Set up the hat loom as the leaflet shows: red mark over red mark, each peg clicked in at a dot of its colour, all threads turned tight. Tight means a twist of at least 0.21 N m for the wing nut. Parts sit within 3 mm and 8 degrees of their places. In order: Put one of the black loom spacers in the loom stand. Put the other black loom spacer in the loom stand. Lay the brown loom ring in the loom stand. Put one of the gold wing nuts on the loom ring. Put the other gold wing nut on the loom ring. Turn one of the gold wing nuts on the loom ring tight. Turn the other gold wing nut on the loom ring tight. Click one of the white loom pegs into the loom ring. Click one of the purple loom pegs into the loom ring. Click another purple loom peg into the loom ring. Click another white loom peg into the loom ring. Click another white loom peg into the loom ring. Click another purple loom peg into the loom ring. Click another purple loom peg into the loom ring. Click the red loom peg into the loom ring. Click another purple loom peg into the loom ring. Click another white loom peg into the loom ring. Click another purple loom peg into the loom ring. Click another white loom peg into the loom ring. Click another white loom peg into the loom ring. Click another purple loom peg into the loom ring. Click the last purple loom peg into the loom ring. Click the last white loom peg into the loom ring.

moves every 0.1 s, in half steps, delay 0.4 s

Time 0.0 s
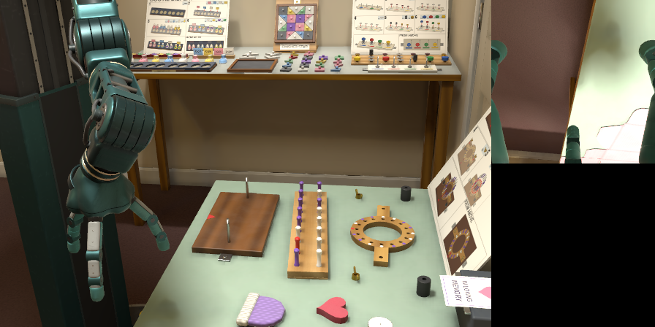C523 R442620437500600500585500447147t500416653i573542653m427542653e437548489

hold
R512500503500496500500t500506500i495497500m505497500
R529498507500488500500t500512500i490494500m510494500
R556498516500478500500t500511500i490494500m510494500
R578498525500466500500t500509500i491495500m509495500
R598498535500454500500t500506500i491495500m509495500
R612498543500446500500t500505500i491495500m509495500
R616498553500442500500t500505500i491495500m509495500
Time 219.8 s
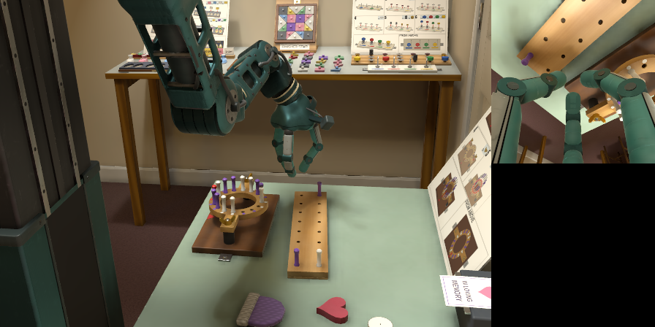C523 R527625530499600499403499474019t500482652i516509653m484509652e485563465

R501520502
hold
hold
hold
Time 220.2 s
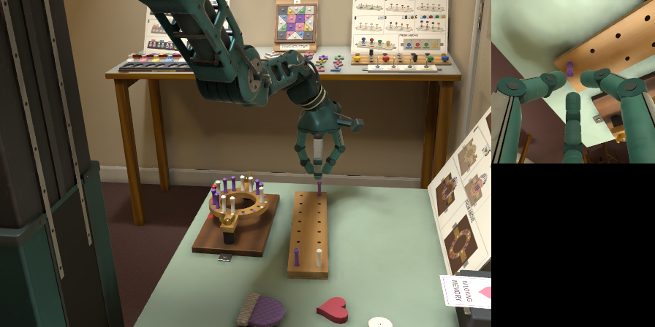C523 R535633536499600499407499463019t500482652i516509653m484509652e491556472

hold
R498516499t500504500i496497500m503498500
R498530499
R499528502t500504501i495497500m503498501
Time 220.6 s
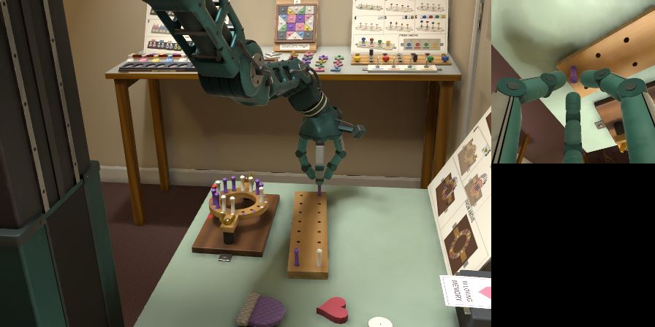C523 R535634536500600500407500463019t500482652i516509653m484509652e491556472

R499518502t500504501i495497500m504498501
R500508500t500505500i495497500m504498500
Rt500506500i495497500m505497500
Rt500506500i495497500m505497500
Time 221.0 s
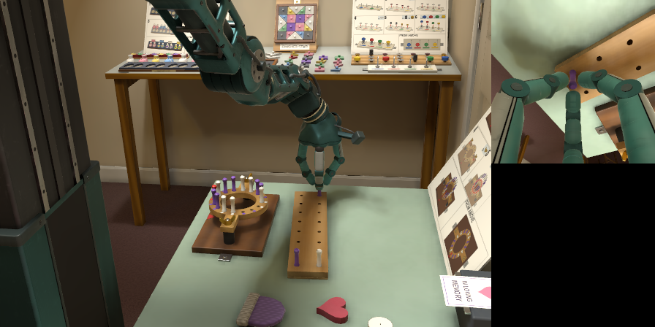C523 R534639536500600500407500463011t500486653i512507653m487508653e492554475

R501498498t500505497i494496496m506496496
R500490500t500512492i484491488m516491488
R498478499t500519487i475486480m525486480
R481464486500502500500t500520487i474485479m526485480
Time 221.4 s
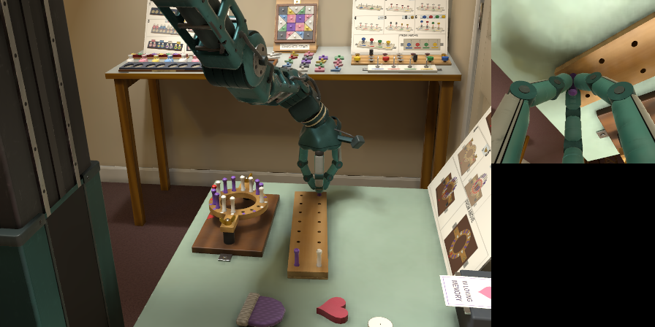C523 R534639536500600500407500463004t500490654i509505654m490506654e493553475

R465456471500506500500i475486480
R446452455500508500500
R428450441500510500500
R416450432498512501500
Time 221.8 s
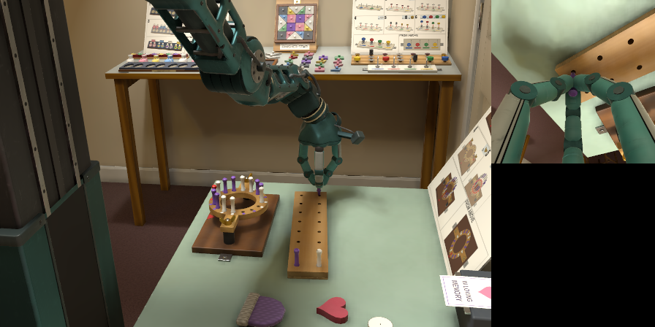C523 R533635535500600500407500464001t500492652i507504652m491505652e490558471

R411448428498512501500
R409448427498512501500
R409450426498514501500
R416470432498514501500
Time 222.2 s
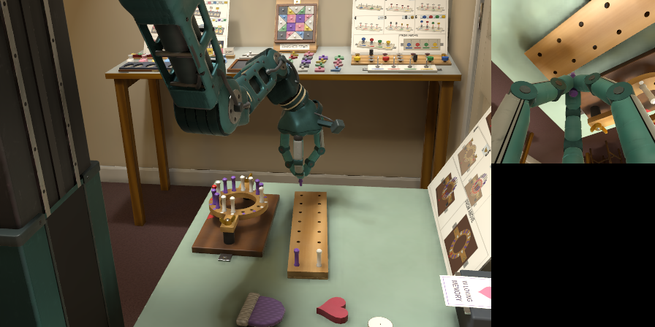C523 R516622521500600501404501472001t500492651i507504652m491505652e479569455

R428506441498512501500
R448536458498510501500
R473550478499506502500
R492548493499504502500
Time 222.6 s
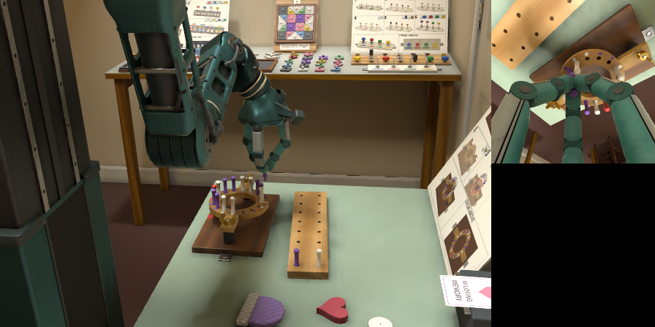C523 R499614508501600501402501480001t500492651i507504652m491505652e471575441

R498536499
R500520500
hold
hold
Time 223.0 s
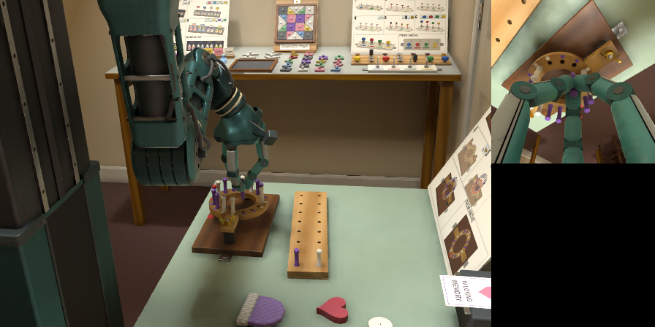C523 R492623502500600500401500485001t500492651i507504652m491505652e469576434

hold
R498504499
R499510498
R501514498t500518489i475487480m526486480
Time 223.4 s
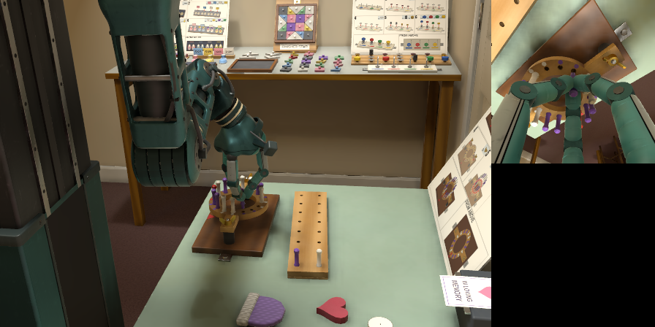C523 R492626502500600500401500485001t500492651i507504652m491505652e469576434

R501518498i475487480m526486480
R501522498i475487480m526486480
R501526496i475487481m526486481
R501522496i475487481m526486481
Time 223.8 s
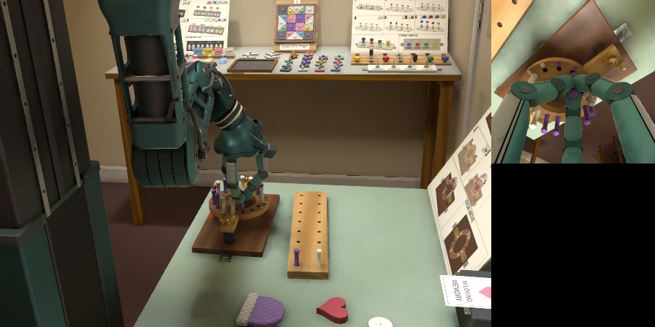C523 R492628501500600500401500485001t500492651i507504652m491505652e468576433

Ri475487481m526486481
Ri475487481m526486481
Ri475488481m526486481
Rt500514492i480490487m520489487
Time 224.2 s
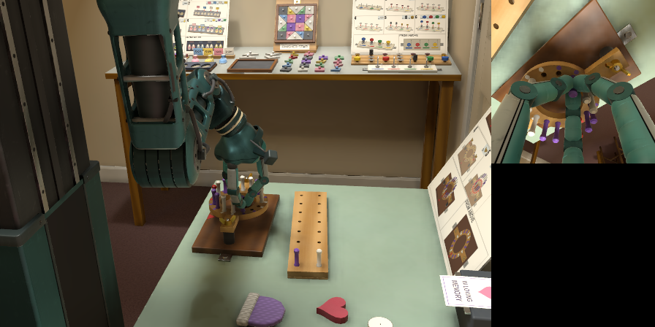C523 R492630501500600501401500485001t500492651i507504651m491505652e469576433

R499508496t500505497i493497496m507496496
R499506496t500499500i501500500m499500500
R501502498t500499500
R501500498t500498500i501501500m499501500
R501496498t500498500i502501500m499501500
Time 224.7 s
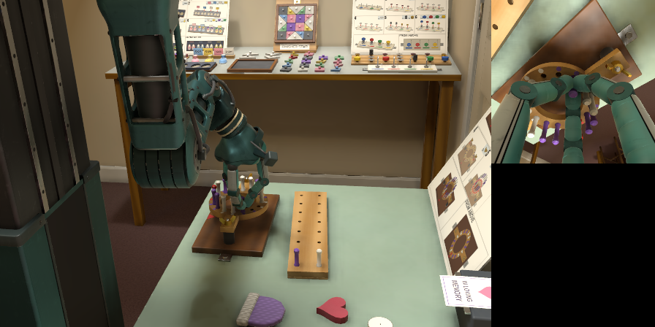C523 R492630501500600501401500485001t500492651i507504652m491505652e469576433

R501492498t500494500i506503500m496502500
R500474500t500493500i506504500m494503499
R501458496500502500500m495503500
R514464479500514500500m498501500
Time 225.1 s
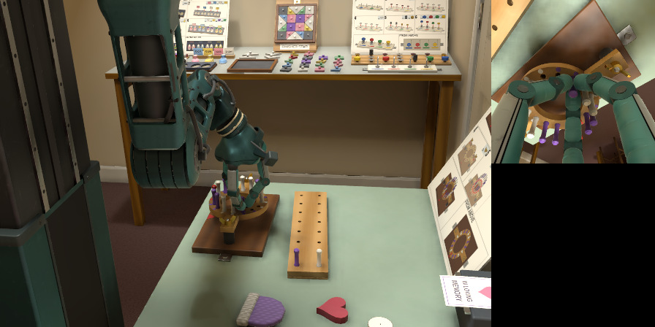C523 R492630501500600500401500485006t500489652i509505652m488507652e468576432

R532482455500526500500t500499501i502501501m500500501
R548500437500536500500
R556512423500540500500
R560518417498544499500
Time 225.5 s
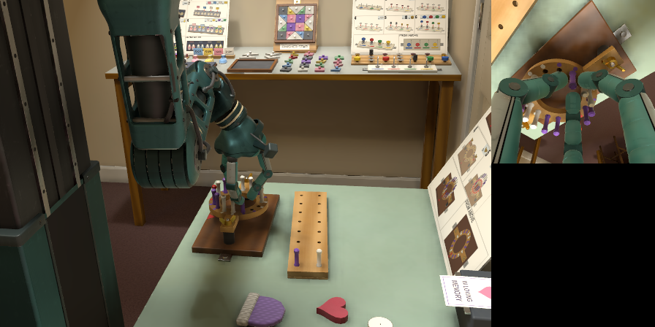C523 R493624499500600500401500489019t500483652i515509652m483510652e469576432

R557520419498544499500
R552520428499540498500
R546522436499534498500
R535526452500528500500
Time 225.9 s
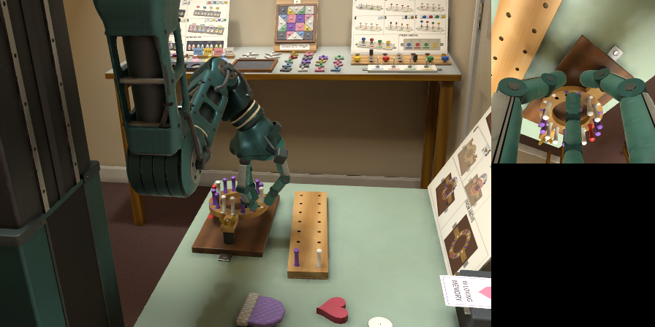C523 R503625485499600501401499515020t500482653i516509653m484510653e468577424

R524528469500520500500
R511524484498512499500
R503516497499504498500
R500508500
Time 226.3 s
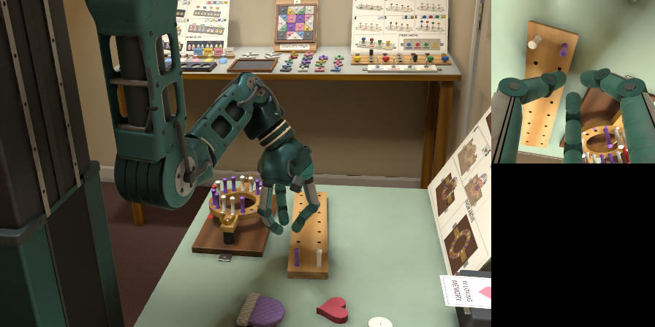C523 R514629470500600501409499542020t500482653i516509653m484509653e466577420

hold
R500500500
hold
R500502500t500503500i497498500m503498500
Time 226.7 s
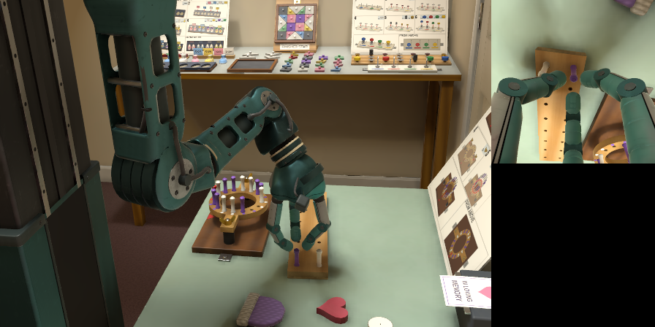C523 R516634467500600500413500549020t500482653i516509653m484509653e466577419

R500516500t500506500i495497500m505497500
R498528499
R500526500t500506500i495497500m505497500
R500518500t500506500i495497500m505497500
Rt500506500i495497500m505497500
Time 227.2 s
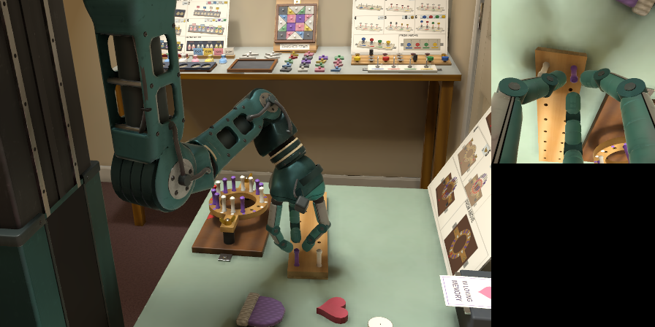C523 R516634467500600500413500549017t500484653i515508653m485509653e466577419

R500502500t500502499i498499499m502499499
Rt500508495i489493493m511494493
R500500500t500516490i479488485m521488485
R500490500t500521486i473485479m527485479
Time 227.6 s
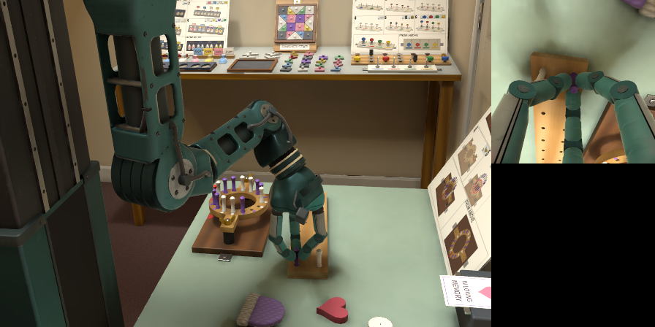C523 R516639467500600500413500549005t500491653i510506653m490506653e466577420

R497476503500498500500
R487466521500484500500
R477460543500470500500t500519488
R466460565500460500500
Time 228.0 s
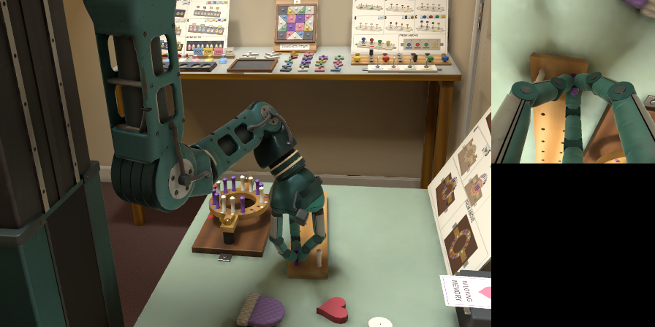C523 R516639467500600500413500549001t500492652i508505652m491505652e466577419

R458464579499452502500
R453468588499450502500
R451470588500450500500
R456472581502454501500
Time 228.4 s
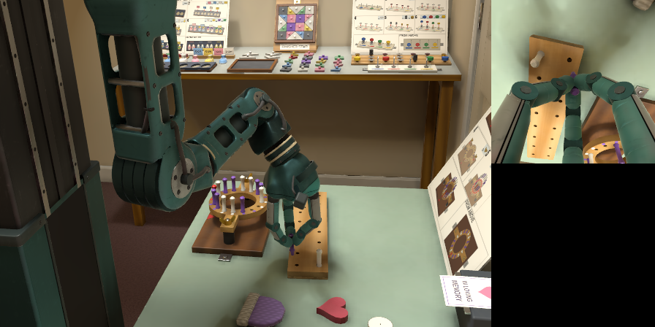C523 R511631476501600500405500531001t500493651i508505652m492505652e467577421

R461478570501458502500
R470492554501468502500
R480504540502476501500
R490516520500486500500
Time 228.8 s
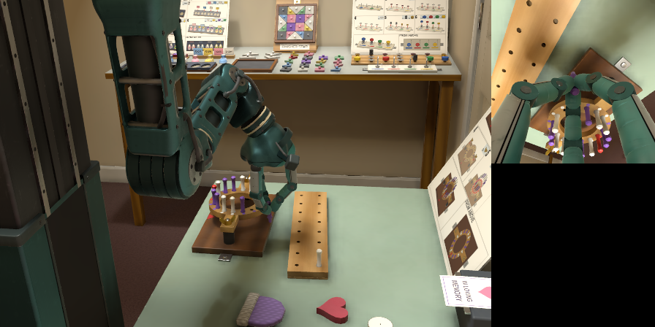C523 R502625493501600500400501498001t500493651i508505652m492505652e469576430

R496518505
R500512500502500501500
hold
hold
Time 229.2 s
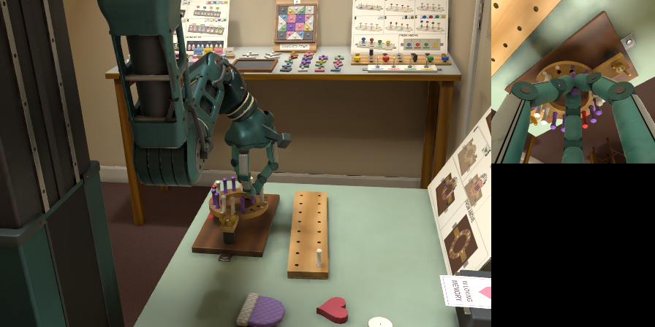C523 R497624503500600500403500476001t500493651i508505652m492505652e469576435

hold
R501502498
R501506498
R500512500
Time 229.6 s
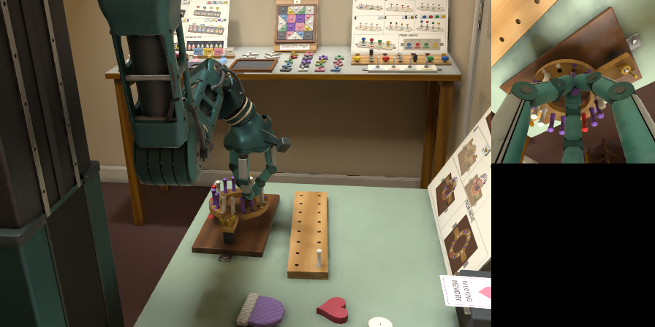C523 R496626504500600500403500475001t500493651i508505652m492505652e469576434

R502518501
R502522501
R502526499
R501522496t500518489m526487481
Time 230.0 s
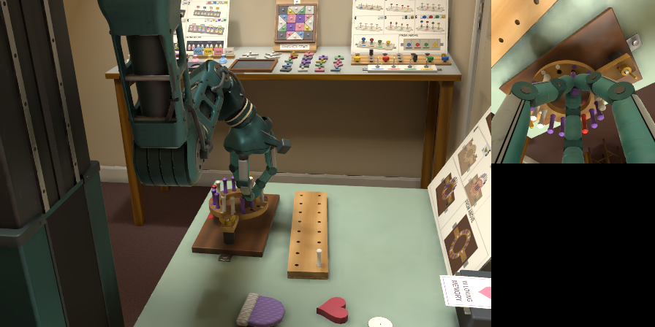C523 R496627503500600500403500475001t500493651i508505652m492505652e469576434

Rm526487481
Rm526487481
Rm526487481
R501510498t500514492i479489485m520490486
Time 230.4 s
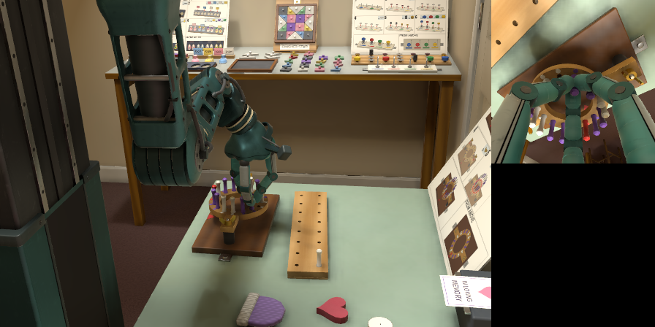C523 R497630504500600501403500475001t500493651i508505652m492505652e469576434

R501508498t500505498i492496496m507496496
R501506498t500499500i501500500m499500500
R501502498t500499500
R501500498t500498500i501501500m499501500
R501498498t500498500i501501500m499501500
R501492498t500494500i505503500m496503500
R500474500t500492500i506503500m494504500
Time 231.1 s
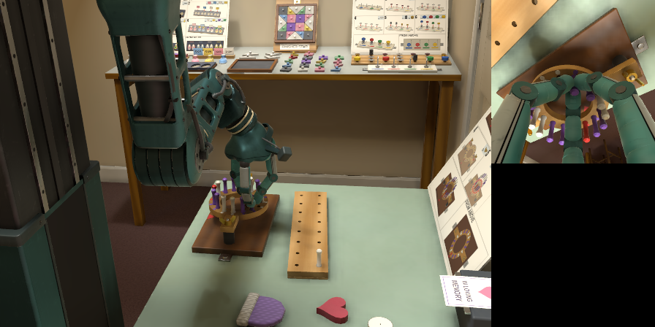C523 R497630504500600501403500475004t500491652i510505652m490506652e469576434

R503458497500502500500
R520462475500512500500m498501500
R540478449500522500500
R557496425500530500500
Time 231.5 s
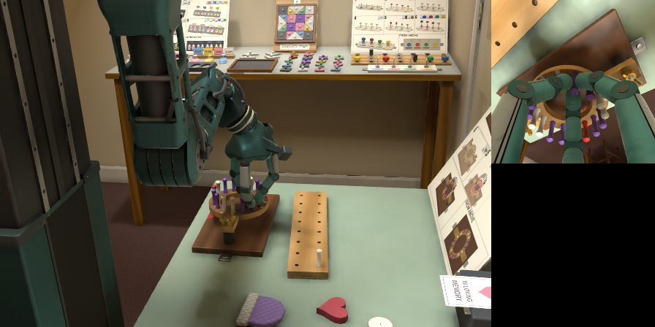C523 R497627503500600500403500475014t500485652i514508652m486508652e469576434

R570506412500536500500
R573512407500538500500
R573514409498538499500
R566520415498536499500
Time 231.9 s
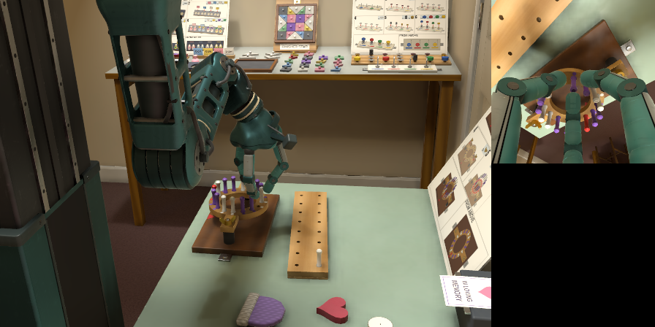C523 R505622493500600501401500490020t500482652i516509653m484509652e469576429

R556526429499532498500
R539534451499526498500
R523540471499518498500
R512532487499510498500
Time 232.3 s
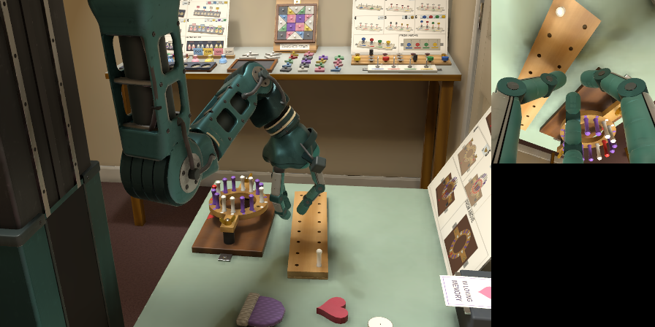C523 R518625476499600501401499515020t500482652i516509653m484509652e467577422

R503520497
R499510502500500500500
hold
hold
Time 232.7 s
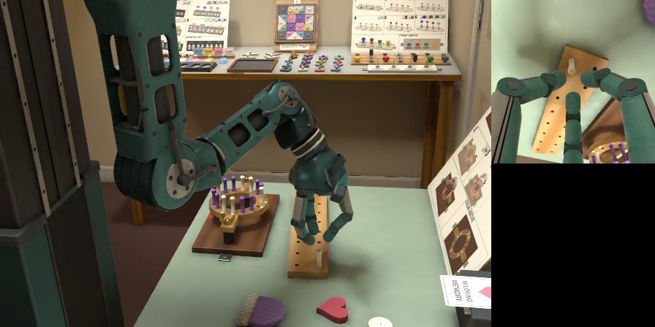C523 R526633466500600500405500532020t500482652i516509653m484509652e467577421

hold
R500514500t500504500i495497500m504498500
R500528500
R500528500t500504500i495497500m504497500
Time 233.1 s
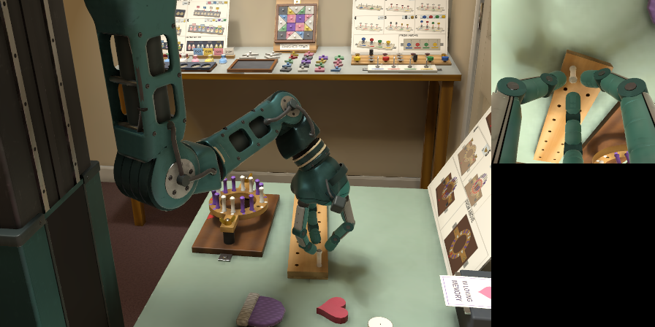C523 R526634466500600500405500532020t500482652i516509653m484509652e467577421

R502518501t500504501i495497500m505497500
R500508500t500504500i495497500
Rt500505500i495497500m505497500
Rt500506500m505497500
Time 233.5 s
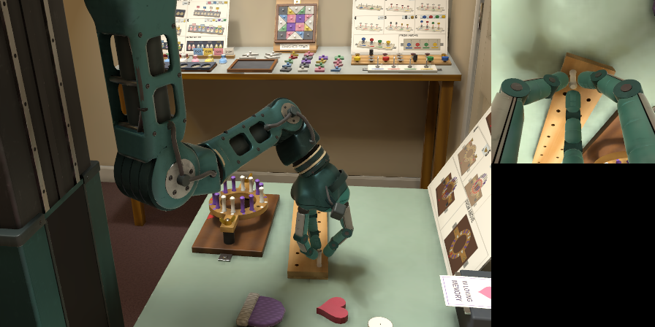C523 R526638466500600500405500532011t500486652i512507653m487507653e467577421

Rt500507496i490494493m510494494
R500490500t500515491i480488485m519489486
R499478504500498500500t500521485i473484477m526485477
R484464525500484500500t500520487i474485479m525486479
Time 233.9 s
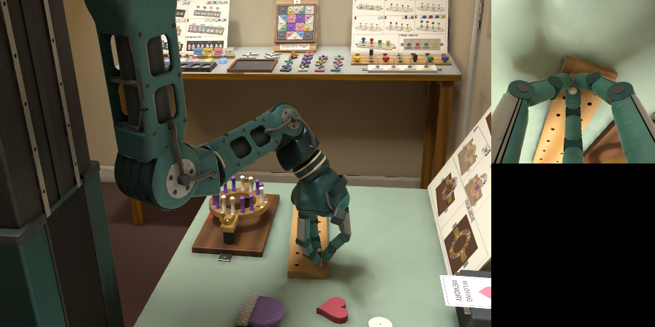C523 R526639466500600500405500532004t500490653i509505654m491505654e467577421

R466454551500470500500
R451454575500458500500m524486481
R441456593500450500500
R437458600499448502500
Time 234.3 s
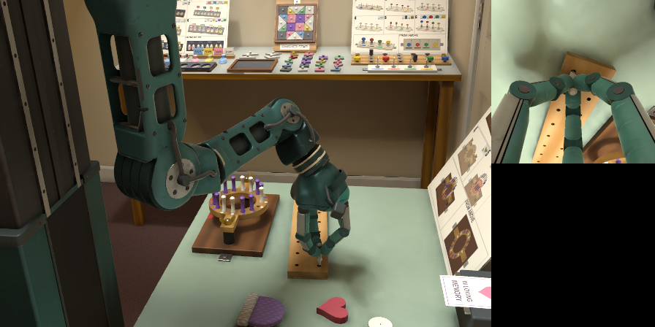C523 R525635468500600501404500527001t500491652i507504652m492504652e467577421

R437460600499448502500
R440468593501452502500
R447480582501458502500
R461502562502466501500
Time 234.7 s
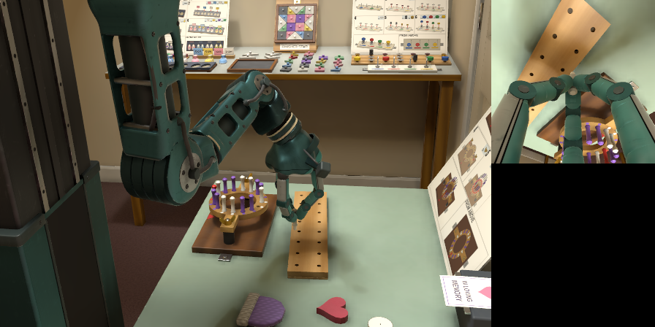C523 R511624490500600500401500488001t500491652i507504652m492504652e469577426

R474522538502474501500
R487528517501486502500
R496524505
R502514501500500500500
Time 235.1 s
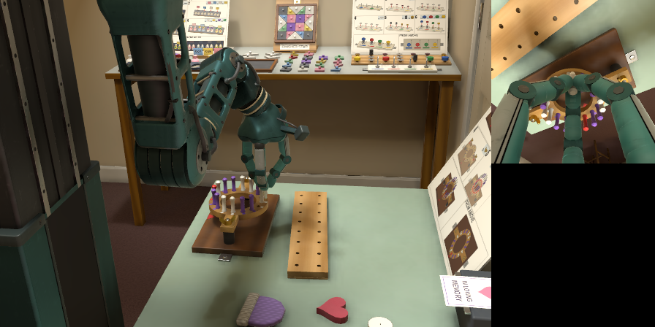C523 R501621505500600500408500462001t500491652i507504652m492504652e470576435

hold
hold
R499500498502500501500
hold
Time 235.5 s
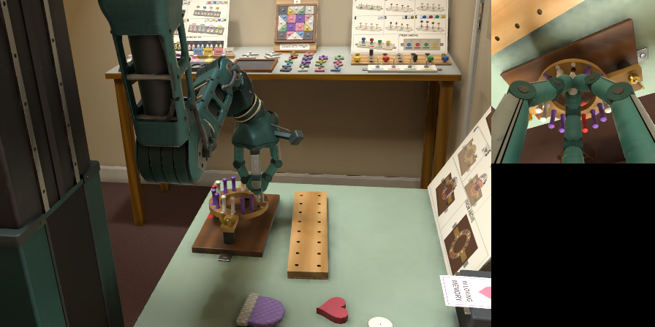C523 R500626507500600500410500456001t500491652i507504652m492504652e470576435

hold
R500502500
R501506498
R501512498
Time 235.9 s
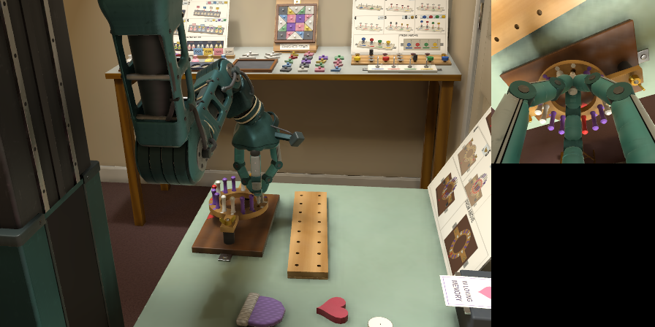C523 R500626507500600500410500456001t500491652i507504652m492504652e470576435

R500518500
R500522500
R499526498
R499522498
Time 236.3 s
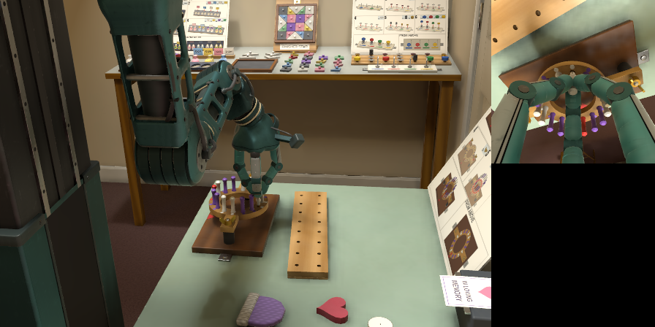C523 R500627507500600501410500456001t500491652i507504652m492504652e470576434

hold
hold
hold
R499508498t500510495i486492492m513493492
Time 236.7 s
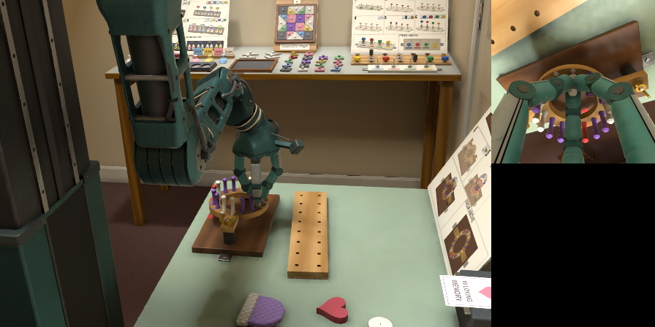C523 R500630507500600501410500456001t500491651i507504652m492504651e470576434

R501506498t500501500i499500500m501500500
R501502498t500499500i501500500m499500500
R501500498t500499500i501501500m499501500
R499498498t500498499i501501499m499501499
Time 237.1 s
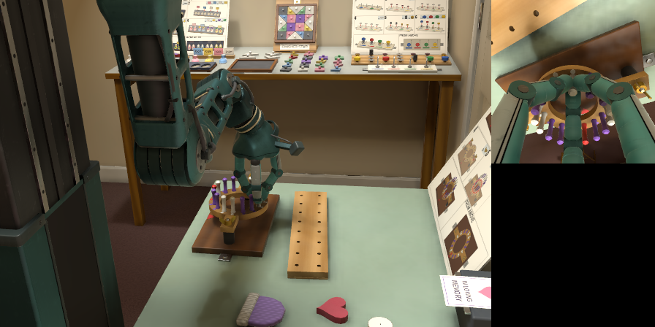C523 R500630507500600501410500456001t500491652i507504652m492505652e470576434

R499494498t500498499i502501499m498501499
R500486500t500493500i507504500m494503500
R500476500t500492500
R500470500t500494501
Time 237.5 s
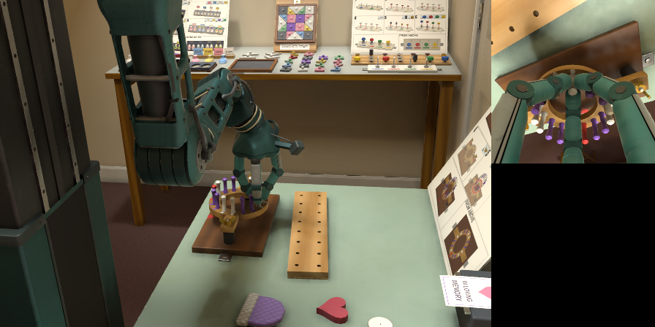C523 R500630507500600501410500456006t500488652i509505652m490506652e470576434

R500470500t500499500
R500482500
Rt500501500
R500500500
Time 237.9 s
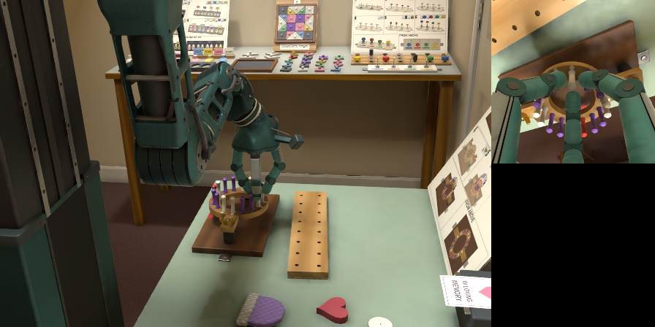C523 R500625506500600501410500456020t500480652i515509652m485509652e470576434

hold
R500498500t500497500i503502500m497502500
R495490494t500491500i508505500m492505500
R491478487500498500500t500486500i512507500m488507500
R488462478t500483500i515509500m485509500
R482448470498498499500t500483500i516509500m484509500
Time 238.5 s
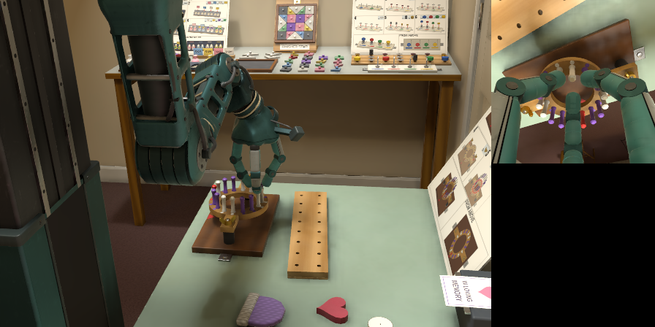C523 R500623506500600501410500456021t500481652i517510652m484509652e470576435

R478436462498496499500t500487500i513507500m487507500
R476430460500496500500
R476432460499496502500
R477436464
